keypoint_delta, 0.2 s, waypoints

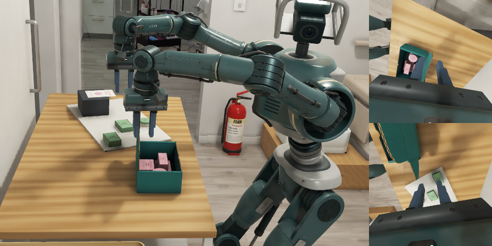R -161 533 1448, 0 100 0, -97 0 -24, 30. L -70 545 1149, -1 100 2, -97 0 -24, 30. Base. Camera 1639, 3 40 91, 100 -8 0

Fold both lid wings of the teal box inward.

R500500500 L500500500 B496509490
